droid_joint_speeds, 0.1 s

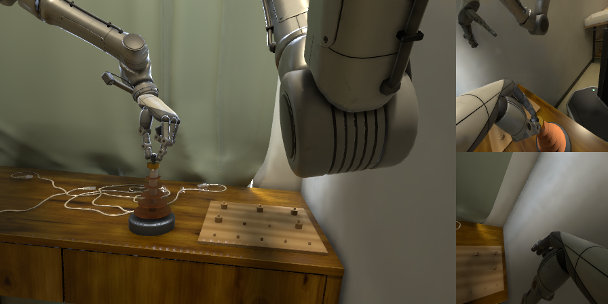R joints 34 -9 -32 113 -15 -115 35, 562 13 370, 0 0 -100, 100 0 0, 104, tips 9 -10 133, 25 112 135, 7 113 135, -11 113 131. L joints 22 83 -55 123 104 -39 -46, 391 329 184, -16 -8 -98, -28 96 -3, 7, tips 16 -35 134, 17 -68 136, 7 -49 70, -11 -46 62. Torso joints 888. Camera 26 -244 323, 72 67 -18, 68 -73 7

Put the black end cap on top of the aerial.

[0.00, 0.00, 0.00, 0.00, 0.00, 0.00, 0.00, 0.00, 0.000, 0.000, 0.000, 0.000, 0.000, 0.000, 0.000, 0.000, 0.000, 0.000, 0.000, 0.000, 0.00, 0.00, 0.00, 0.00, 0.00, 0.00, 0.00, 0.90, 0.000, 0.000, 0.000, 0.000, 0.000, 0.000, 0.000, -0.005, 0.020, 0.000, 0.010, 0.025, 0.000]
